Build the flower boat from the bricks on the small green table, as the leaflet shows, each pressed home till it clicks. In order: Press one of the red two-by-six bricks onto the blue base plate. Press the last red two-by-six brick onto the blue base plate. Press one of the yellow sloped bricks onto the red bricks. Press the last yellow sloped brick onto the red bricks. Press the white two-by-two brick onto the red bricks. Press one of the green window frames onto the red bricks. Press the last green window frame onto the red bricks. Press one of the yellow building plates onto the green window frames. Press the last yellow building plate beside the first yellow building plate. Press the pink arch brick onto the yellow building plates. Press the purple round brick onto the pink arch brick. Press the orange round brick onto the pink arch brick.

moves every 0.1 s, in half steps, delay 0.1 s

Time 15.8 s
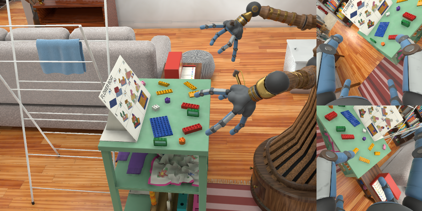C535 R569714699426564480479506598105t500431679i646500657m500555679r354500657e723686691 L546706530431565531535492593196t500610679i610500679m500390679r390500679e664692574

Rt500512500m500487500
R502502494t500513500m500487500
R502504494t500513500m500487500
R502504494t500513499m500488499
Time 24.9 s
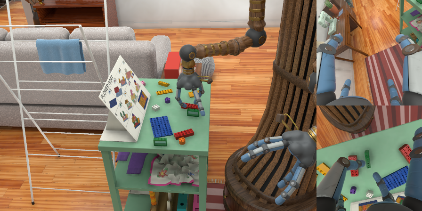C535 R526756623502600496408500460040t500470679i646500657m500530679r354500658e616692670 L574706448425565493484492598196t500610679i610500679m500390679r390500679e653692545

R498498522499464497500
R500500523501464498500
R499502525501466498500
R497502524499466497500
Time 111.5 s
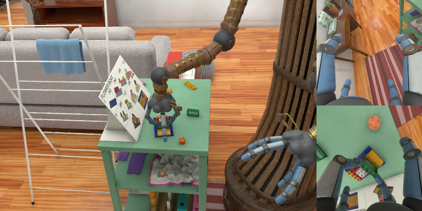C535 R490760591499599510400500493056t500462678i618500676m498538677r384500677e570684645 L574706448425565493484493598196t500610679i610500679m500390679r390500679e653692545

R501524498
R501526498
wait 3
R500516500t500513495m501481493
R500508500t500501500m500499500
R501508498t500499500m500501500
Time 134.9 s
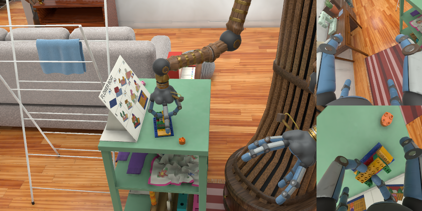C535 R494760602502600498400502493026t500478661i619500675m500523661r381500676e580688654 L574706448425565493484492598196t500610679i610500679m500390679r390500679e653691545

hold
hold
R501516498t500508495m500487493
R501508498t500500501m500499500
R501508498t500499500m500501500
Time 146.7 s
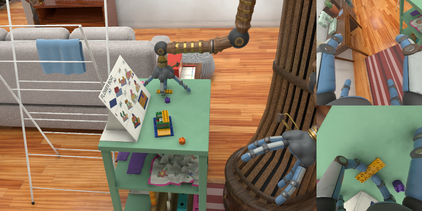C535 R493776685500600500486500401026t500477662i645500659m500523663r355500659e594692669 L574706448425565493484492598196t500610679i610500679m500390679r390500679e653692545

R499486497i493500506r507500505
R498472499500504500500i493500505r507500505
R497450498500512500500i492500505
R498424496501524498500i497500502r506500504
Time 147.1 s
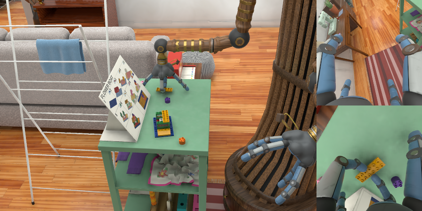C535 R493771685500600499484499401025t500478663i635500667m500522662r365500666e595692669 L574706448425565493484493598196t500610679i610500679m500390679r390500679e653692545

R499406490501534498500i497500502r505500503
R497400482500536500500
R495410462501536498500
R491426437499538497500
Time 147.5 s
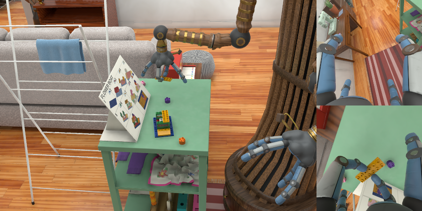C535 R492749682499600500459500409025t500478663i631500669m500522662r371500669e595692669 L574706448425565493484493598196t500610679i610500679m500390679r390500679e653692545

R489450414499538497500
R488480400499538497500
R488502392498538499500
R488514392498536499500
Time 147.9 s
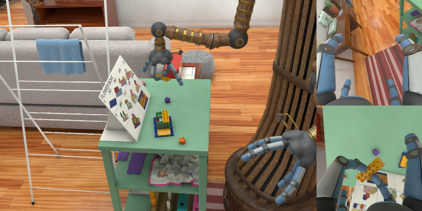C535 R491741663500600500434500425025t500478663i630500670m500522662r371500670e592692667 L574706448425565493484493598196t500610679i610500679m500390679r390500679e653692545

R489520393500536500500 L499504497
R489522393500538500500
R489522393498538499500
R489522393497536501500
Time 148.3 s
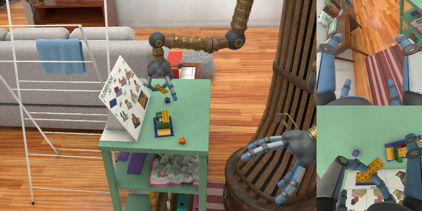C535 R489744639500600501415501447025t500478663i630500670m500522662r371500670e588691663 L574706448425565493484493598196t500610679i610500679m500390679r390500679e653692545

R489522393497536501500
R489522393497536501500
R488520400499534502500
R490520408500532500500
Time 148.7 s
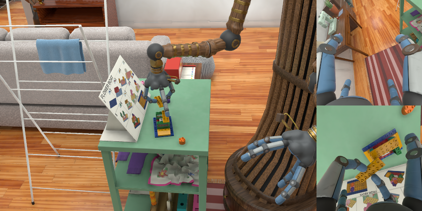C535 R487749616500600501404500474025t500478663i630500670m500522662r371500670e581689657 L574706448425565493484493598196t500610679i610500679m500390679r390500679e653692545

R492518423497526501500
R495518446497520501500t500503498i499500501m500498500
R496518467497512501500
R498520487
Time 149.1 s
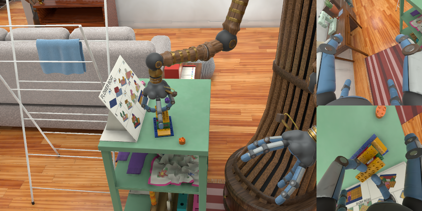C535 R485752602500600501400500492025t500478663i630500670m500523663r371500670e575686651 L574706448425565493484493598196t500610679i610500679m500390679r390500679e654692546

R499518497m500496498
R498514499
hold
hold
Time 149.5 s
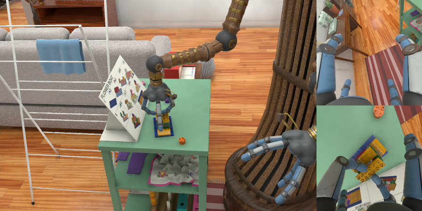C535 R485755601500600500400500493025t500479662i629500670m500523664r371500670e574686650 L574706448425565493484493598196t500610679i610500679m500390679r390500679e654692546

hold
R499512497501502494500
R500518496502502489500
R498516496501500491500
R498512496
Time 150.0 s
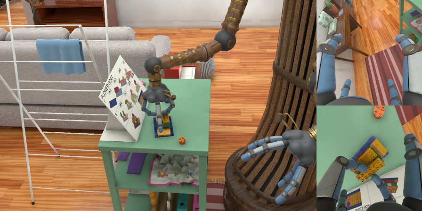C535 R486757601504600500400504494025t500479662i629500670m500523664r371500670e572685649 L574706448425565493484493598196t500610679i610500679m500390679r390500679e654692546

R499510497
R499508497t500502499i501500499m500495497
R499508497
hold
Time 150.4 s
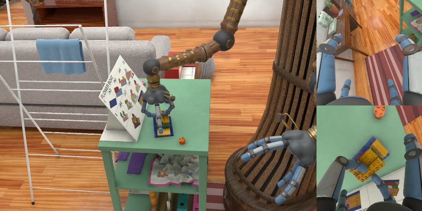C535 R485758601506600500400506493025t500479662i629500670m500523664r371500670e571685649 L574706448425565493484493598196t500610679i610500679m500390679r390500679e654692546

Ri499500500
R499508497
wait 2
R499504497t500501500m500497499
R499500497t500499500m500499500
Rm500501500
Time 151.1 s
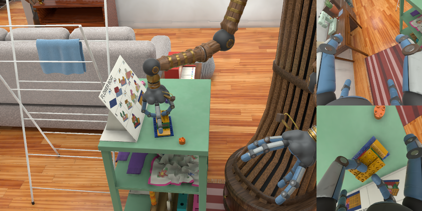C535 R485758601506600500400506493025t500478662i628500670m500523664r371500670e571685649 L574706448425565493484492598196t500610679i610500679m500390679r390500679e654692546

Rt500498500m500502500
Rt500497500i501500499m500504500r499500499
Rt500493500i509500494m500507499r491500494
Rt500494500i511500492r489500493
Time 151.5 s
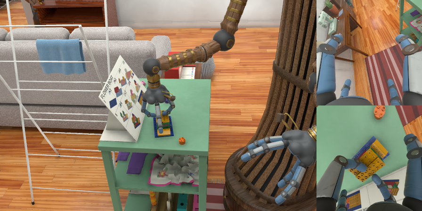C535 R486758601506600500400506493030t500476662i629500670m500525664r371500669e571685649 L574706448425565493484493598196t500610679i610500679m500390679r390500679e654692546

Ri511500493r490500493
Ri508500494r491500493
R499502497i507500495
R499494497r495500496
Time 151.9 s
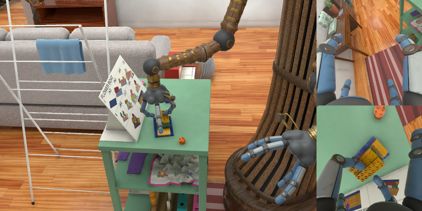C535 R486758601506600500400506493040t500471662i642500661m500530663r358500661e571685649 L574706448425565493484492598196t500610679i610500679m500390679r390500679e654692546

R499486497i503500497
R499488497500500507500
R501494498500500512500
R501498498
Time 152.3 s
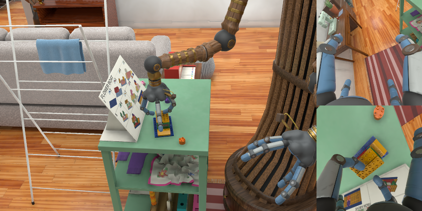C535 R486755601502600500400502493040t500470662i645500658m500530663r354500658e573685650 L574706448425565493484492598196t500610679i610500679m500390679r390500679e654692546

hold
R498504496500500500500
Rt500505501m500495500
R499504497
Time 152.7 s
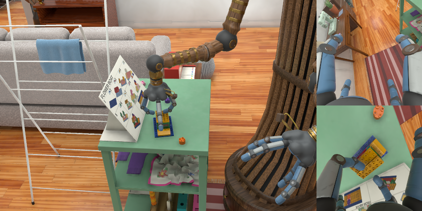C535 R486754601500600500400500493040t500471662i646500657m500530663r354500658e575686650 L574706448425565493484492598196t500610679i610500679m500390679r390500679e654692546

Rm500495500
Rt500505500m500495500
Rt500505500m500495500
Rt500505500m500495500
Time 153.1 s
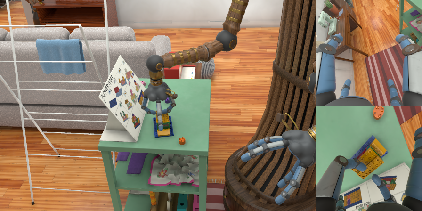C535 R486754601500600500400500493027t500477663i646500657m500524663r354500658e575686650 L574706448425565493484493598196t500610679i610500679m500390679r390500679e654692546

Rt500505500m500494500
Rt500505500m500495500
Rt500506500m500494500
Rt500506500m500494500
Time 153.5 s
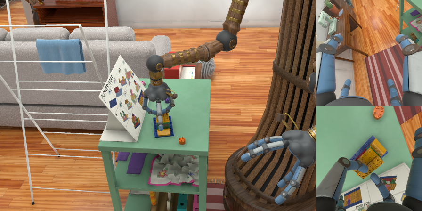C535 R486754601500600500400500493015t500484663i646500657m500518663r354500658e575686650 L574706448425565493484492598196t500610679i610500679m500390679r390500679e654692546

Rt500506499m500494499
Rt500506499m500494499
Rt500505500m500494500
Rt500504500m500495500
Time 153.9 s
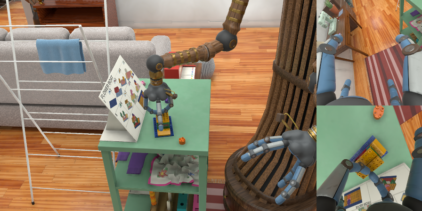C535 R486754601500600500400500493000t500491663i646500657m500511663r354500658e575686650 L574706448425565493484492598196t500610679i610500679m500390679r390500679e654692546

R499508497t500500499m500499499
R499518497t500503498i497500503m500496497r504500503
R499522497i495500504m500496497r506500505
R498518496i494500505r508500506
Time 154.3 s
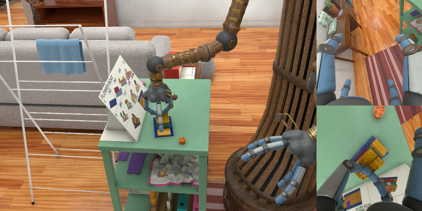C535 R486756601500600500400500493000t500493663i645500659m500509663r356500659e575686650 L574706448425565493484492598196t500610679i610500679m500390679r390500679e654692546

R498516496i493500506r507500506
R499520497t500504498i494500505m500494496r507500505
R498520499t500505497i492500506m501491494r508500506
Ri492500506r508500505
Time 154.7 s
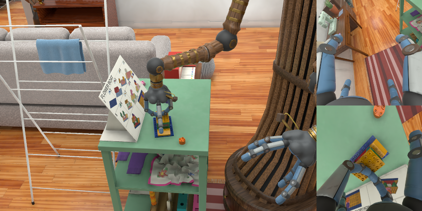C535 R486758601500600500400500493000t500494662i637500665m499508662r365500666e575686650 L574706448425565493484492598196t500610679i610500679m500390679r390500679e654692546

Ri492500505r508500505
Ri492500505r508500505
Ri492500505r508500505
R501514498i492500505r509500505
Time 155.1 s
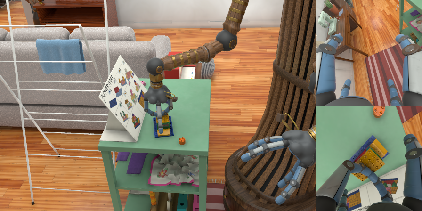C535 R486758601500600500400500493000t500494661i627500671m500508661r374500672e574686650 L574706448425565493484492598196t500610679i610500679m500390679r390500679e653692545

Ri493500504r506500503
Ri496500502
R501518498r503500501
Ri499500500r503500501
Ri498500500
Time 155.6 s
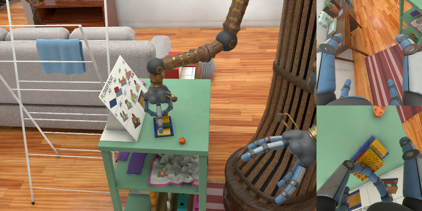C535 R486758601500600500400500493000t500494661i620500676m500508661r383500676e575686650 L574706448425565493484493598196t500610679i610500679m500390679r390500679e653692545

Ri498500501
Ri497500501
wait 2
R501508498
R501498498
R501490498m500492495
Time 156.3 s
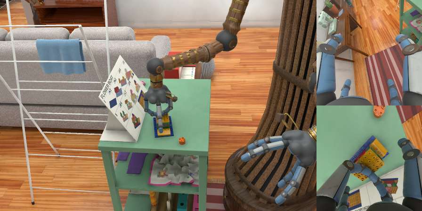C535 R486758601500600500400500493000t500494662i616500677m500508662r384500677e575686650 L574706448425565493484492598196t500610679i610500679m500390679r390500679e653692545

R500482500m500492495
R500480516t500496503i508500496m500503502r492500496
R497482536t500481512i520500489m500523512r483500491
R499488564t500466516i519500489m500535515r477500487
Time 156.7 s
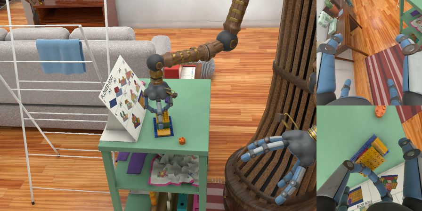C535 R486753604500600500400500493000t500492664i619500675m500510664r381500675e576687651 L574706448425565493484492598196t500610679i610500679m500390679r390500679e654692546

R500492586t500467512i520500487m500536513r478500485
R501494599t500476505i514500489
R499492602t500486502i510500492r492500493
R498492604t500494500
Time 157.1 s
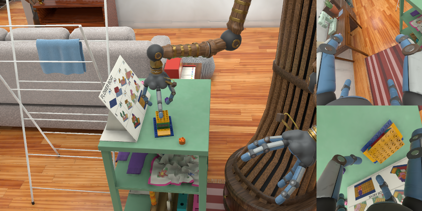C535 R486750624500600499400500493072t500455679i643500660m500546679r357500660e582689658 L574706448425565493484492598196t500610679i610500679m500390679r390500679e654692546

R500494605i505500496
R500494605501494498500
R500494605499488497500i502500498
R498494604498486496500
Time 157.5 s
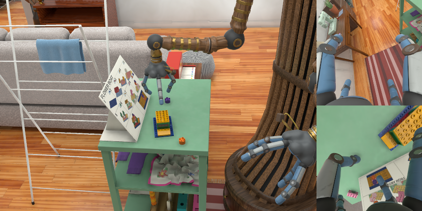C535 R486748648500600498401500490078t500451679i646500657m500548679r354500658e587691663 L574706448425565493484492598196t500610679i610500679m500390679r390500679e653692545

R496494605497482498500
R493494605497482498500
R491496604498482496500
R484498605498482496500
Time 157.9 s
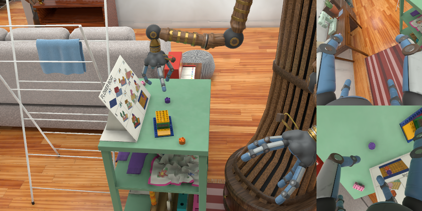C535 R485746672503600495403501476078t500451679i646500658m500548679r354500658e586691667 L574706448425565493484492598196t500610679i610500679m500390679r390500679e653692545

R474498601497482498500
R460508595495482497500
R442518584497482498500
R426530565496482500500
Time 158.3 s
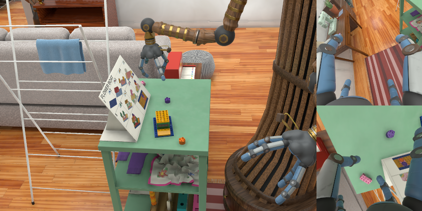C535 R478747695506599490408502462078t500451679i646500658m500548679r354500658e576688671 L574706448425565493484492598196t500610679i610500679m500390679r390500679e653692545

R417538546496482500500
R417542529497484501500
R425540520499486502500
R443536513499488502500
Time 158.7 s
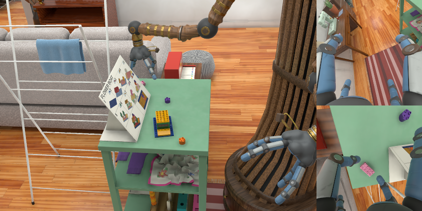C535 R461755705509599486414501449078t500451679i646500658m500548679r354500658e554679676 L574706448425565493484493598196t500610679i610500679m500390679r390500679e653692545

R464530506499492502500
R481524500501496503500
R493520496
R499514495
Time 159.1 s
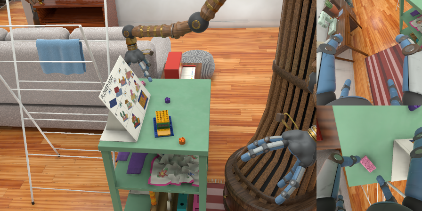C535 R454761707510598486417500444078t500451679i646500658m500548679r354500658e543672681 L574706448425565493484493598196t500610679i610500679m500390679r390500679e653692545

hold
hold
hold
R503524499
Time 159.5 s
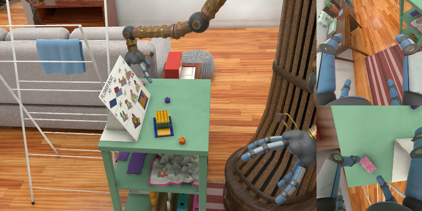C535 R454762707509599486417500444078t500451679i646500658m500548679r354500658e543672680 L574706448425565493484492598196t500610679i610500679m500390679r390500679e653692545

R505542499
R503544499
R500534500
R499518497
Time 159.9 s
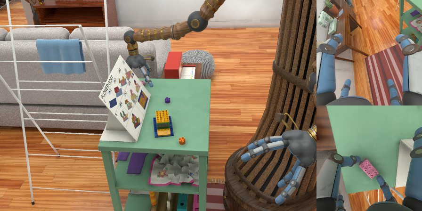C535 R455770707509599486417500444078t500451679i646500658m500548679r354500658e542671681 L574706448425565493484492598196t500610679i610500679m500390679r390500679e653692545

R499506497
hold
Rt500503500m500497500
Rt500505497m500495497
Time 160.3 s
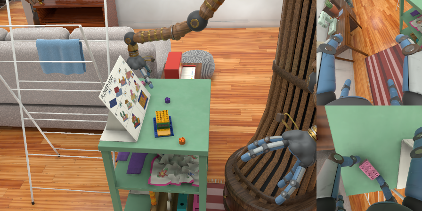C535 R455771707509599486417500445078t500451679i646500658m500548679r354500658e542670682 L574706448425565493484492598196t500610679i610500679m500390679r390500679e653692545

Rt500505496
Rt500505495m500495494
Rt500505493m500495493
Rt500505494m500495494
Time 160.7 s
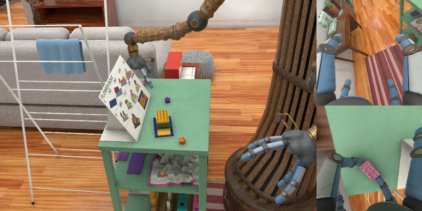C535 R455771707509599486417500445065t500458674i646500658m500542674r354500658e542670682 L574706448425565493484492598196t500610679i610500679m500390679r390500679e653692545

Rt500504495
Rt500502500i499500501m500497500r501500501
Rt500504500i494500505m500493499r506500505
Rt500506500i493500506m500489498r508500506
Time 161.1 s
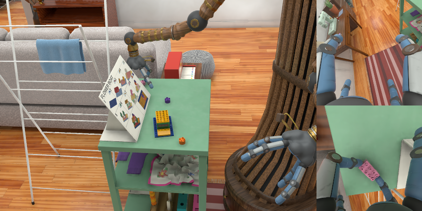C535 R455771707509599486417500445061t500460671i646500658m500541671r355500658e542670682 L574706448425565493484492598196t500610679i610500679m500390679r390500679e653692545

R499498497i492500506r508500506
R502480497t500507496i492500506m500490495r508500506
R510462495500504500500i492500506r508500506
R534458486500508500500i492500505r508500505
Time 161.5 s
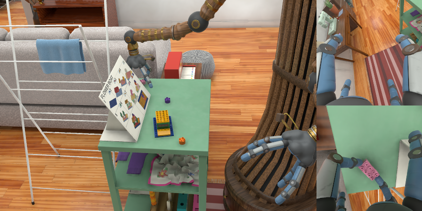C535 R455768707509599486417500445059t500460671i636500666m500539672r364500666e543671681 L574706448425565493484493598196t500610679i610500679m500390679r390500679e653692545

R562462479500510500500i492500505r508500505
R581466474501514498500i492500505r508500505
R591468468501516498500i492500505r508500505
R589472453498516499500i491500505r509500505
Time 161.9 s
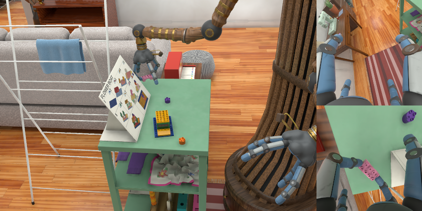C535 R470759703506599486412499453059t500461670i626500672m500539671r374500672e560682676 L574706448425565493484492598196t500610679i610500679m500390679r390500679e653692545

R581476439498516499500r508500504
R563482421498516499500
R542488406497516498500i496500501r504500502
R521492396498516496500
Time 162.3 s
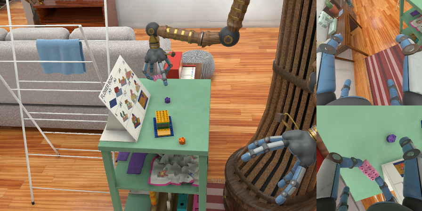C535 R486753688503599485406498465059t500461670i619500676m500539671r383500676e582690671 L574706448425565493484492598196t500610679i610500679m500390679r390500679e653692545

R505496391498516499500
R494500389498516499500
R493500391497516498500
R493498391498512499500
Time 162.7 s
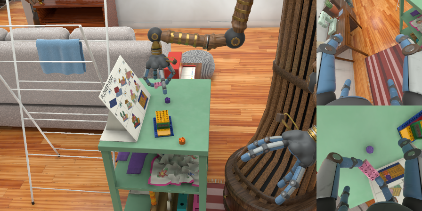C535 R487752665502599485403498477059t500461670i616500676m500539671r384500677e588691668 L574706448425565493484493598196t500610679i610500679m500390679r390500679e653692545

R496496390498506499500
R498494391
R500494391
R505492391
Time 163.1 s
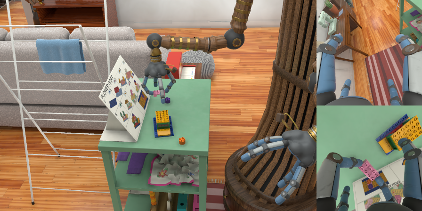C535 R486750641502599484402499482059t500461670i616500676m500539671r384500677e587691664 L574706448425565493484493598196t500610679i610500679m500390679r390500679e653692545

R508490393499500497500
R509490400
R509494412
R506500431
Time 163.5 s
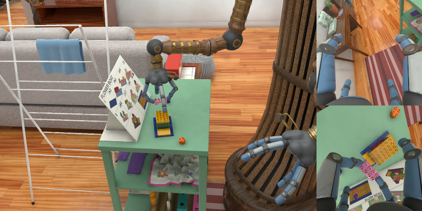C535 R488747618503599485402500482059t500461670i616500676m500539671r384500677e584690660 L574706448425565493484493598196t500610679i610500679m500390679r390500679e653692545

R504508451
R502516473
R502520489
R499518497
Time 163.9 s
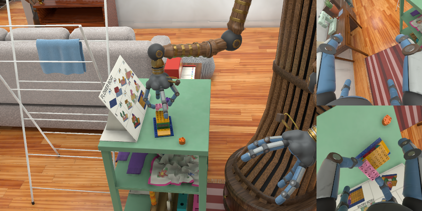C535 R489749609503599484402500482059t500461670i616500676m500539671r384500677e582689657 L574706448425565493484493598196t500610679i610500679m500390679r390500679e654692546

R499512497
R499506497
hold
hold
R497512498497500501500
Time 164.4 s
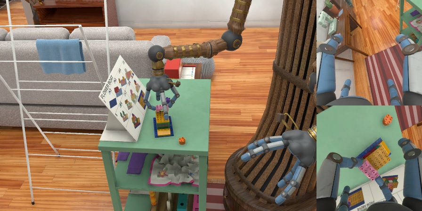C535 R490751609503599484402500482059t500461670i616500676m500539671r384500677e583689657 L574706448425565493484492598196t500610679i610500679m500390679r390500679e654692545

R495520497496502502500
R495518497
R497514498499500502500
R499510497
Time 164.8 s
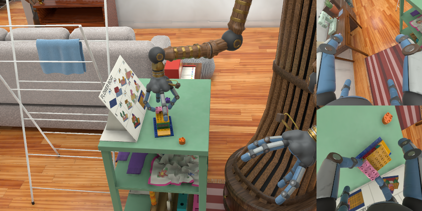C535 R489753609502598482402499483059t500461670i616500676m500539671r384500677e583690658 L574706448425565493484493598196t500610679i610500679m500390679r390500679e653692545

R499508497
Rt500506498i499500501m500489495
R499506497
hold
hold
